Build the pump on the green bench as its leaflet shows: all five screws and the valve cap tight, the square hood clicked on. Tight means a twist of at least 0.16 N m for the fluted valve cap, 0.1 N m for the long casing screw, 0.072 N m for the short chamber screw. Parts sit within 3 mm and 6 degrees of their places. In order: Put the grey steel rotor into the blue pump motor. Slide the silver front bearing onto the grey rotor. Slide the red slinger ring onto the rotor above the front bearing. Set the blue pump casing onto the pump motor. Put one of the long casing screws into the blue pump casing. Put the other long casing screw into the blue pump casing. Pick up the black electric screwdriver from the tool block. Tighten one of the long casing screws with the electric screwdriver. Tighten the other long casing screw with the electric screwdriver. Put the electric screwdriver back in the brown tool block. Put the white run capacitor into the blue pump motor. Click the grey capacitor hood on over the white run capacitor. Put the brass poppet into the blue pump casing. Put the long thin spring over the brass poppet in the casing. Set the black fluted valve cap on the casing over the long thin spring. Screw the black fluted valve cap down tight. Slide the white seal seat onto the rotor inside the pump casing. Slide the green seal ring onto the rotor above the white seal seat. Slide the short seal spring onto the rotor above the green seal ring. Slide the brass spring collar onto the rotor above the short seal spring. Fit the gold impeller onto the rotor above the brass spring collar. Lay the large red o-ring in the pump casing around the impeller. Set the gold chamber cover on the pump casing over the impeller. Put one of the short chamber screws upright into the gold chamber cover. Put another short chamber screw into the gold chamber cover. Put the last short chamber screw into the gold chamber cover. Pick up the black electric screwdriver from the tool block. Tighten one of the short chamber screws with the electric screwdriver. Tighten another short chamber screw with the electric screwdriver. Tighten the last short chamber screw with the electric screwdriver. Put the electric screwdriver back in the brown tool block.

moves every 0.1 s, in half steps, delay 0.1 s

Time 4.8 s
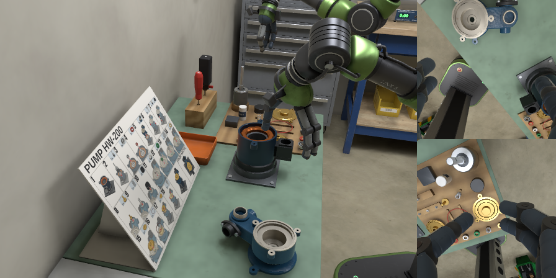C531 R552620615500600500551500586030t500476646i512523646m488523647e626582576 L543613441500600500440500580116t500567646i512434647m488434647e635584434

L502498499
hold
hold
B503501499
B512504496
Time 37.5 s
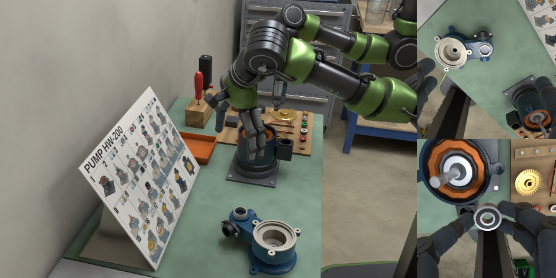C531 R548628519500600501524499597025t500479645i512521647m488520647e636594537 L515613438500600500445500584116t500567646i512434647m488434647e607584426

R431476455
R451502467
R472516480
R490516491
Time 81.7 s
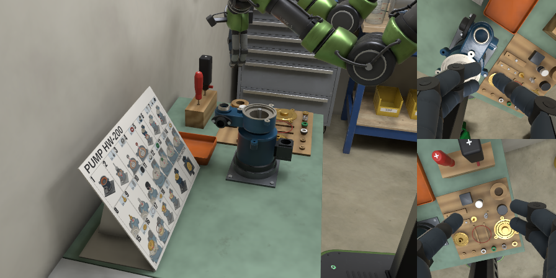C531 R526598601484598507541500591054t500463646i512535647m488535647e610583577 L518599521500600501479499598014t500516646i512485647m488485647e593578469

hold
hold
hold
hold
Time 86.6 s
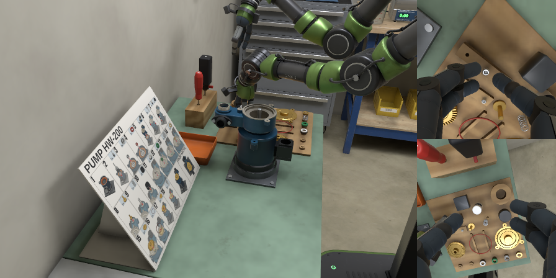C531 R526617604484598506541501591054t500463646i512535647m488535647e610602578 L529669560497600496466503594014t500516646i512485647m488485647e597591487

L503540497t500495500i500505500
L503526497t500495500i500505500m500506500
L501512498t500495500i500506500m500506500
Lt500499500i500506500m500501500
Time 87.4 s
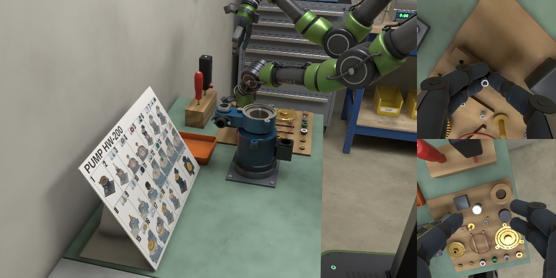C531 R527617604484598506541501591054t500463646i512535647m488535647e610602578 L529675560497600496466503594002t500510645i512494646m488489647e596589489

hold
hold
L503496497
L503490497
L503476497
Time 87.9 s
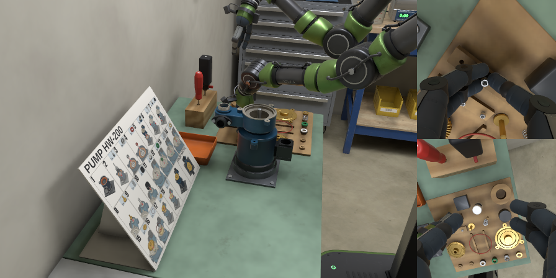C531 R526617604484598506541501591054t500463646i512535647m488535647e610602578 L529675560497600496466503594001t500510645i512494646m488489647e596589489

L502458494
L501434488500496500500
L503416474500494500500
L505396458500490500500
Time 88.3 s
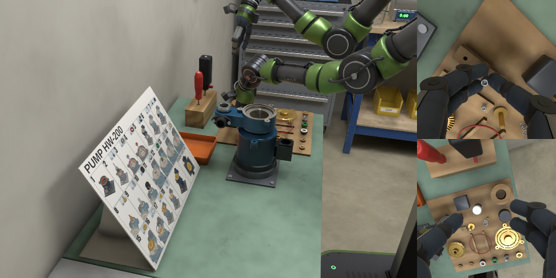C531 R526617604484598506541501591054t500463646i512535647m488535647e610602578 L529666559497600496464502593001t500510645i512494646m488489647e599593485

L504384443500488500500
L505376435500486500500
L506374429498486499500
L505374427498486499500
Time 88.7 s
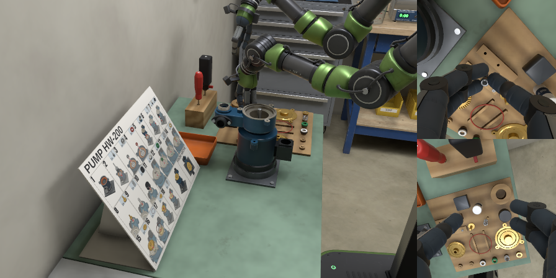C531 R526617604484598506541501591054t500463646i512535647m488535647e610602578 L530646549497600496457502591001t500510645i512494646m488489647e604599478

L505376425498484499500
L506388415498482499500
L505404402499478498500
L507432386499476498500
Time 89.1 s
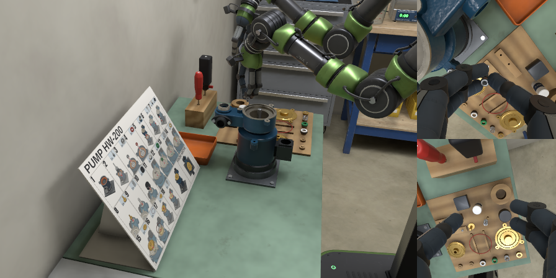C531 R526617604484598506541501591054t500463646i512535647m488535647e610602578 L530626535497600496448502586001t500510645i512494646m488489647e605602473

L507456372499472498500
L507478361498470499500
L506490359498470499500
L506504365498472499500
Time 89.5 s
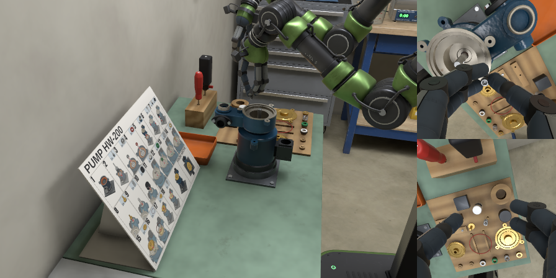C531 R526617604484598506541501591054t500463646i512535647m488535647e610602578 L531621516498600496437502577001t500510645i512494646m488489647e609606463

L507518380498474499500
L506538413500480500500
L504556445500488500500
L503572472
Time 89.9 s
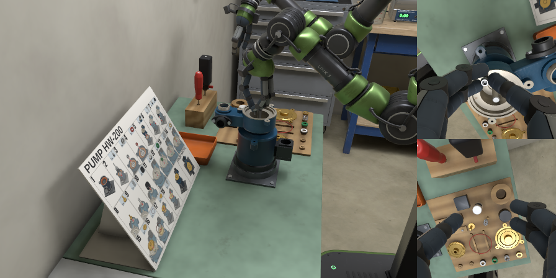C531 R526617604484598506541501591054t500463646i512535647m488535647e610602578 L532625497499600495426502568001t500510645i512494646m488489647e616609456

L503578488
L501568496
L502554499
L502530499
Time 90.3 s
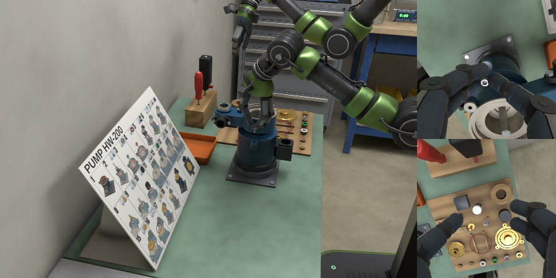C531 R526617604484598506541501591054t500463646i512535647m488535647e610602578 L532637495499600495426503567001t500510645i512494646m488489647e620610454

L502514499
hold
hold
hold
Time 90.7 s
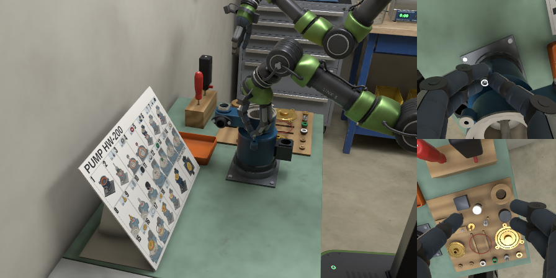C531 R526617604484598506541501591054t500463646i512535647m488535647e610602578 L532640495499600495426502567001t500510645i512494646m488489647e621611453

L502500499498500499500
L502500499495500497500
L502502501493500494500
L501504502493500494500
L502506501495500497500
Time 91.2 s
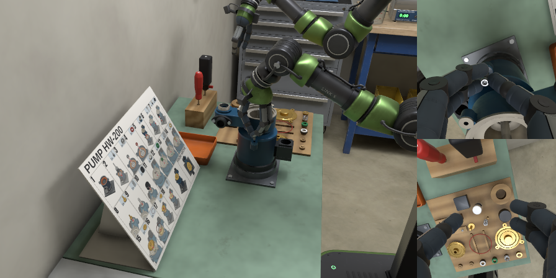C531 R526617604484598506541501591054t500463646i512535647m488535647e610602578 L532641496502600492426507567001t500510645i512494646m488489647e619610455

L502506499497500497500
L502506499
L502504499
hold
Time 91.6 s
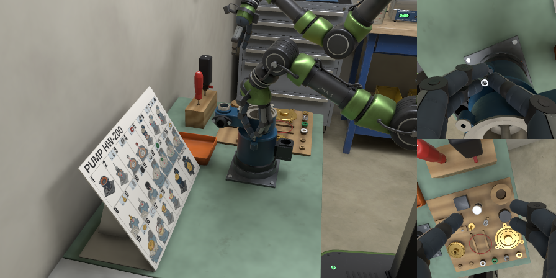C531 R526617604484598506541501591054t500463646i512535647m488535647e610602578 L532642496503599490426509566001t500510645i512494646m488489647e619610455

L501502498
hold
hold
hold
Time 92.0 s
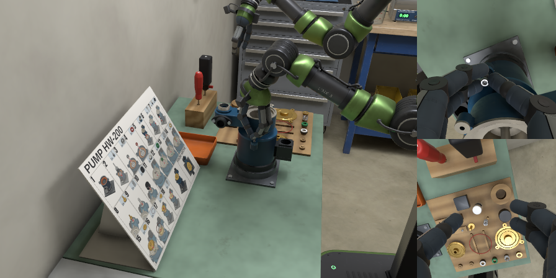C531 R526617604484598506541501591054t500463646i512535647m488535647e610602578 L532642496503599490426509567001t500510645i512494646m488489647e619610455

L502502499
L503506497
L503510497
L503510497t500499500m500504499
L502506499m500501500
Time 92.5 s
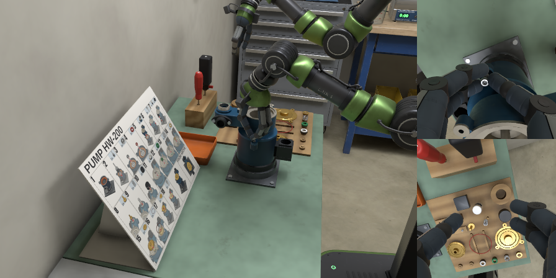C531 R526617604484598506541501591054t500463646i512535647m488535647e610602578 L532644496503599490426509567002t500510645i512494646m488489648e619610455

Lt500501500i500499500m500499500
Lt500502500i500497500m500498500
Lt500503499i500496500m500497499
Lt500504499i500495500m500496499
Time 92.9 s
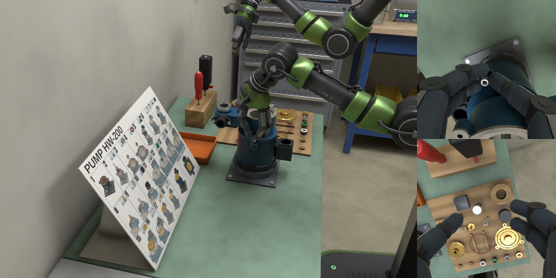C531 R526617604484598506541501591054t500463646i512535647m488535647e610602578 L532644496503599490426509567006t500512645i512492646m488487648e619610455

Lt500503500i500495500
Lm500499500
Li500497501
hold
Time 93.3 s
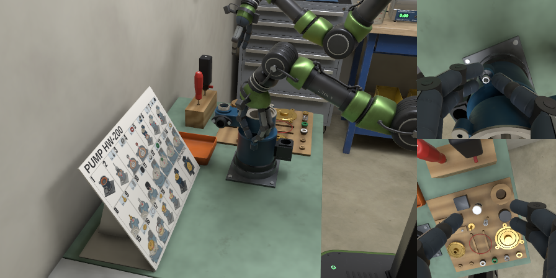C531 R526617604484598506541501591054t500463646i512535647m488535647e610602578 L532644496503599490426509567013t500515645i512486647m488485647e619610455

hold
R487500503500496500500
R467502508500492500500
R433506520500484500500
R404510529501476498500
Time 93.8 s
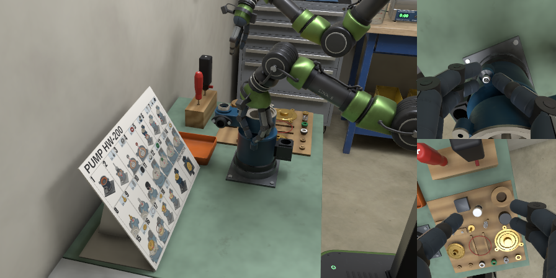C531 R519618606484599505535501594054t500463646i512535647m488535647e605599580 L532644496503599490426509567013t500515645i512486647m488485647e619610455

R384514534501470498500
R379518535501470498500
R395520530502474501500
R419518524502478501500
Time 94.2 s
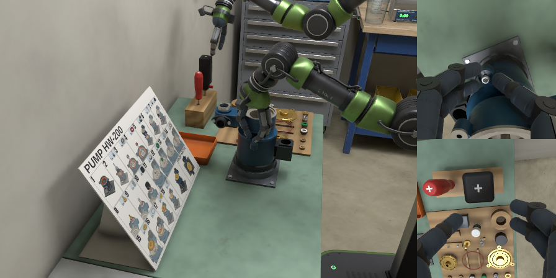C531 R500622612485599502519501598054t500463646i512535647m488535647e589584587 L532644496503599490426509567013t500515645i512486647m488485647e619610455

R453512513
hold
R496500499
hold
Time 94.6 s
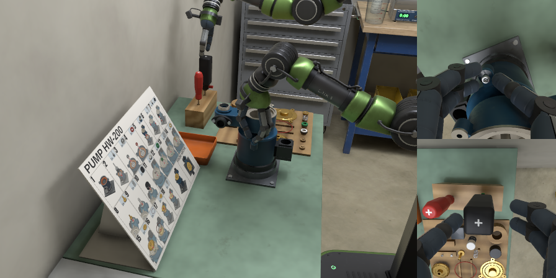C531 R495623613485599502515500599054t500463646i512535647m488535647e583577589 L532644496503599490426509567013t500515645i512486647m488485647e620610455

hold
hold
R503498495500502500500 L501486498
R506498491500506500500 L502466499
R510502484500512500500 L502434499
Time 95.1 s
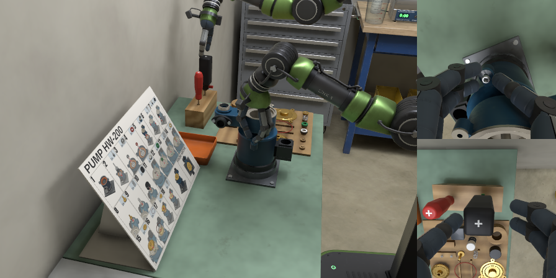C531 R495623613485599502516500599054t500463646i512535647m488535647e583578589 L532643496503599490426509567013t500515645i512486647m488485647e619610455

R515510481500516500500 L503410497
R515538481500516500500 L503396497
R512564485500514500500 L504394491
R507594489 L509408473499498502500
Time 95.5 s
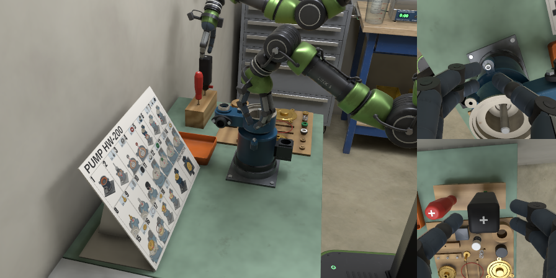C531 R497627611485599503524500597054t500463646i512535647m488535647e587583586 L532628496502600490426508567013t500515645i512486647m488485647e614608457

R503606495t500505500i500496500m500496500 L514428448498496506500
R503592497i500495500m500495500 L523454413497494510500
R503562497501500502500t500506500i500495500m500495500 L530472386496494514500
R505532497t500506500i500495500m500495500 L534482368496494515500
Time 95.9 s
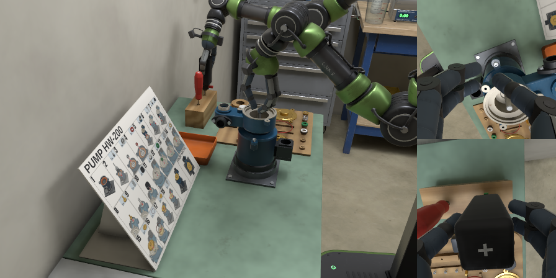C531 R497644610485599504527500596047t500467646i512532647m488531647e588584586 L534617486499599490424506565013t500515645i512486647m488485647e617610454

Rt500506500i500495500m500495500 L538488361496492515500
Rt500506500i500494500m500495500 L538490361496492515500
Rt500502499i500499499m500499499 L536490361496492515500
R501500498t500511497i500493498m500493498 L536490361496492515500
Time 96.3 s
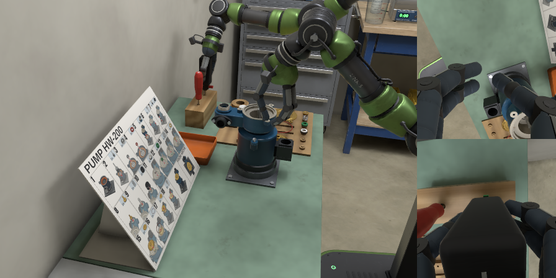C531 R498646610484599504527500596039t500472646i512528647m488528647e588584586 L540615463490599488421499561013t500515645i512486647m488485647e629612447

Rt500519493i500486496m500486496 L536490361495492517500
Rt500525490i500481494m500481494 L536490361494492517500
Rt500523491 L536490361494492517500
R502498499i500480494m500480494 L536490361494492515500
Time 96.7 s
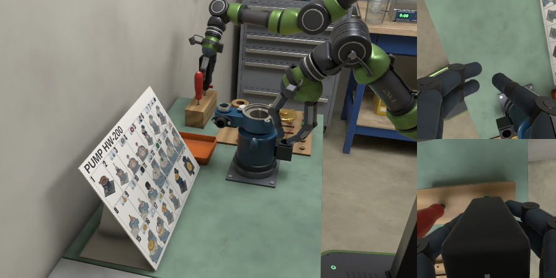C531 R497647610485599504527500596036t500475645i512528646m488528646e588584586 L546613437479597485419492558013t500515645i512486647m488485647e640613445

L537490359494492515500
L536490361494492515500
L536490361494492517500
L537490365494492517500
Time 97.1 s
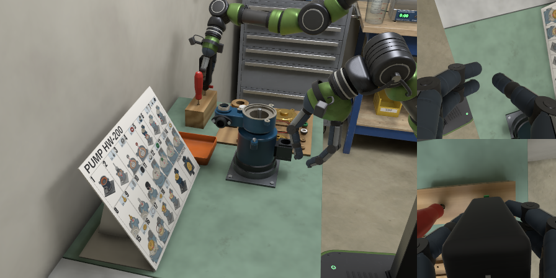C531 R497647610485599504527500596036t500475645i512528646m488528646e588584586 L551611416472594482417486555013t500515645i512486647m488485647e643613446

L535492373494492515500
L527492397495494511500
L519494426496496507500
L511496459
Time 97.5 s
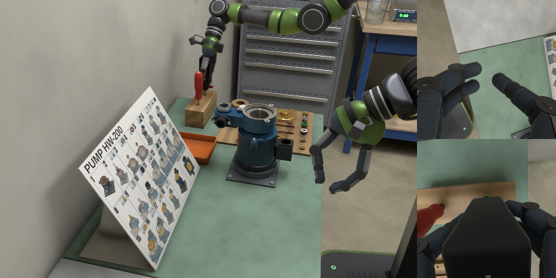C531 R497647610485599504527500596036t500475645i512528646m488528646e588584586 L556610394465591478417480552013t500515645i512486647m488485647e641613445

L507498481498498501500
hold
hold
hold
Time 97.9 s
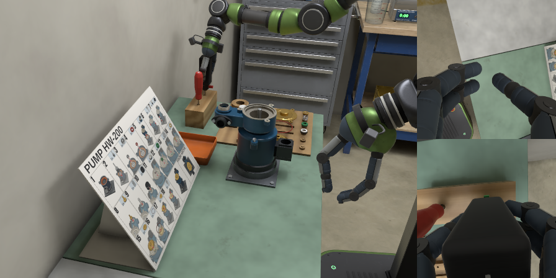C531 R497647610485599504527500596036t500475645i512528646m488528646e588584586 L557610392464591477417480551013t500515645i512486647m488485647e641613445

hold
hold
R502486499
R502470499
R502440499
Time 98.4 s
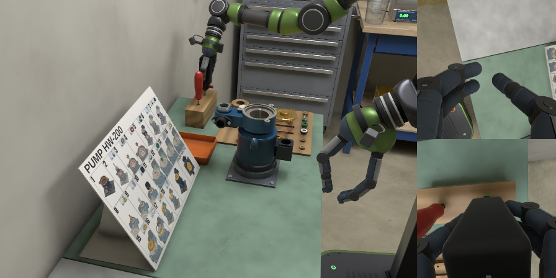C531 R497644610485599504527500596036t500475645i512528646m488528646e588584586 L557610392465591477416480551013t500515645i512486647m488485647e641613445

R502414499
R502396499
R505390495
R511398482500502500500
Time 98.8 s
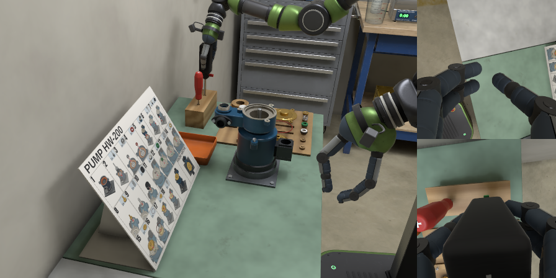C531 R498628609484599504527500596036t500475645i512528646m488528646e588584586 L557610392464591477416480551013t500515645i512486647m488485647e641613445

R522412462500506500500
R538432433500512500500
R552444410500516500500
R561454392498518499500
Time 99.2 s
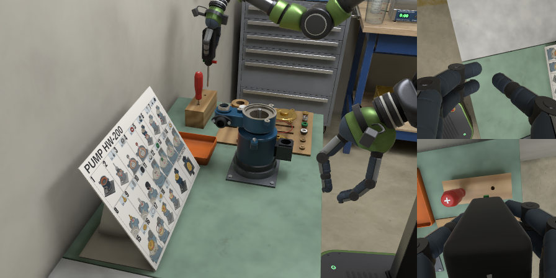C531 R502618601484599505532500595036t500475645i512528646m488528646e592590581 L557610392465591477416480551013t500515645i512486647m488485647e641613445

R566456383498520499500
R569460379499520498500
R569460379501520498500
R567462379500520500500
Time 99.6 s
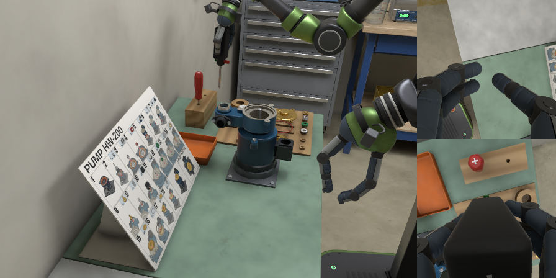C531 R515610578486599507544500590036t500475645i512528646m488528646e601598570 L557610392465591477416480551013t500515645i512486647m488485647e641613445

R566462381500520500500
R569460379498520499500
R569460379498520499500
R569460379498520499500
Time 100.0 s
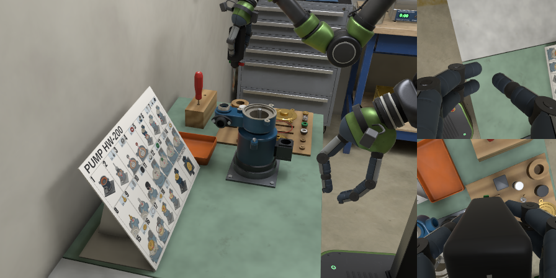C531 R526604558486599509554500584036t500475645i512528646m488528646e608604561 L557610392465591477416480551013t500515645i512486647m488485647e641613445

R566460381500520500500
R566462383500520500500
R565466387498520499500
R556482403498516499500
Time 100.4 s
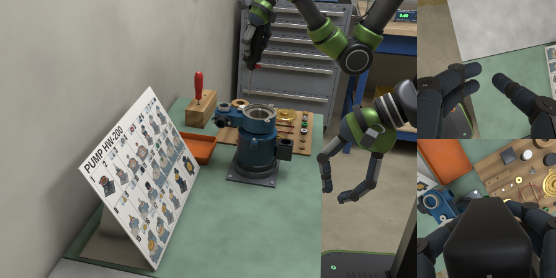C531 R537598538487599510564500577036t500475645i512528646m488528646e613606553 L557610392465591477416480551013t500515645i512486647m488485647e641613445

R547502423498512499500
R531530452501508498500
R516548477
R508550494
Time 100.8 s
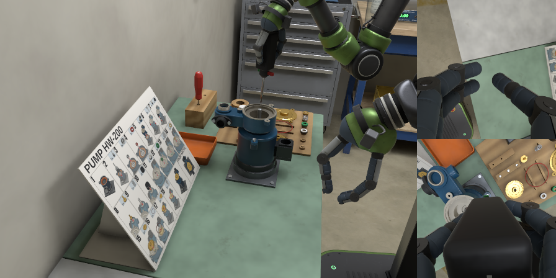C531 R541603530489599511567499574036t500475645i512528646m488528646e619608549 L557610392464591477416480551013t500515645i512486647m488485647e641613445

R504538501
R502522501
R502508501498500501500
hold
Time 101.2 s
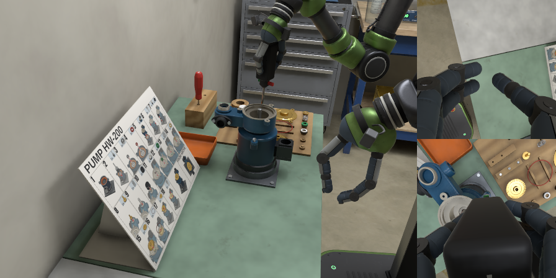C531 R541607530489599511567499574036t500475645i512528646m488528646e623609550 L557610392464591477416480551013t500515645i512486647m488485647e641613445

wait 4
R503496503t500521493
hold
hold
hold
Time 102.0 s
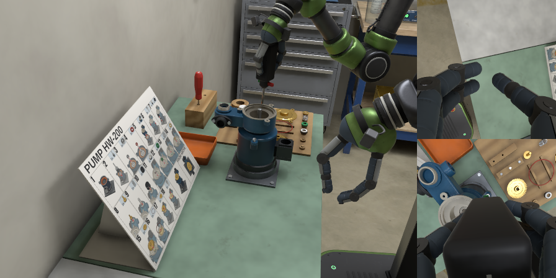C531 R541607530489599510567500574036t500474645i512528646m488527646e623609550 L557610392464591477416480551013t500515645i512486647m488485647e641613445

R501500502
R502508501501500498500
R500518500501500496500
R500522500
R502520501
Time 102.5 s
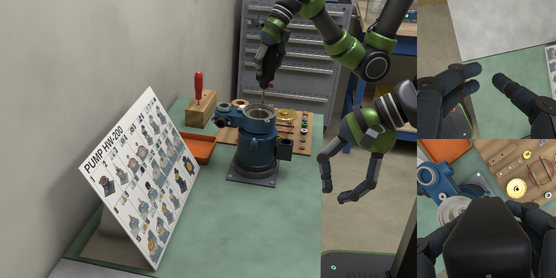C531 R541609530490599511567499574036t500474645i512528646m488527646e624610550 L557610392464591477416480551013t500515645i512486647m488485647e641613445

R504516501
R504514501
hold
hold
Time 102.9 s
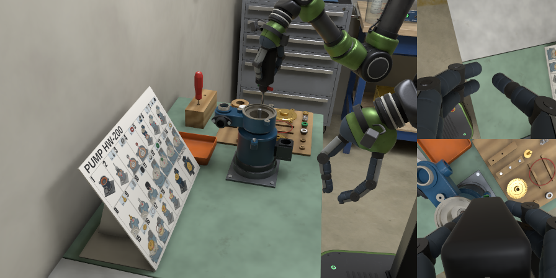C531 R541611530490599511567499574036t500474645i512527646m488527646e625610550 L557610392464591477416480551013t500515645i512486647m488485647e641613445

R501510502
hold
hold
R503508503500502500500
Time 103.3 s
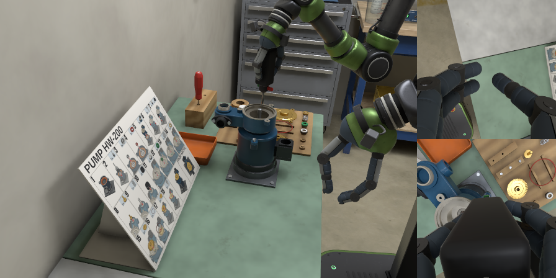C531 R541611530490599511567499574036t500474645i512527646m488527646e625610550 L557610392464591477416480551013t500515645i512486647m488485647e641613445

hold
R504508501
R504510501
hold
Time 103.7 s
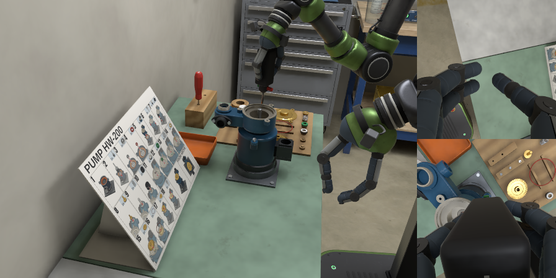C531 R541611530489599511568499573036t500474645i512527646m488527646e625610550 L557610392464591477416480551013t500515645i512486647m488485647e641613445

hold
hold
R504508501499502498500
R504510501
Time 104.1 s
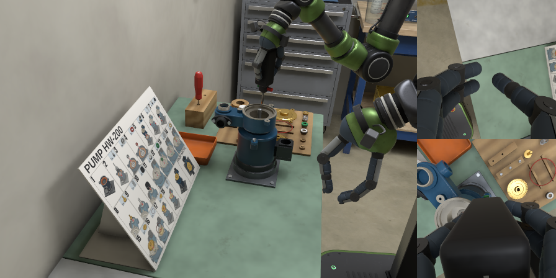C531 R541612530489599511568499573036t500474645i512527646m488527646e625610550 L557610392464591477416480551013t500515645i512486647m488485647e641613445

hold
hold
hold
hold
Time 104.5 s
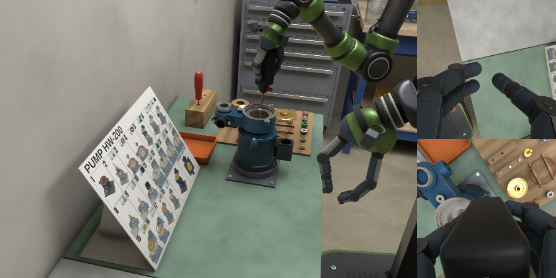C531 R541612530490599511569499573036t500474645i512527646m488527646e625610550 L557610392464591477416480551013t500515645i512486647m488485647e641613445

hold
R504510501500502500500
hold
hold
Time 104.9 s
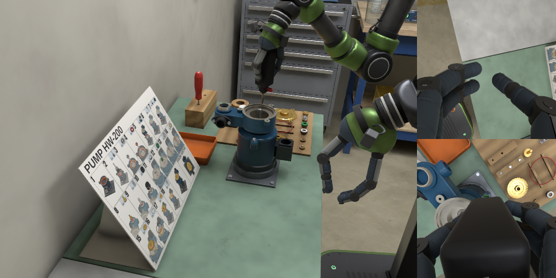C531 R541612530490599511569499572036t500474645i512527646m488527646e625610550 L557610392464591477416480551013t500515645i512486647m488485647e641613445

hold
hold
hold
R503510503
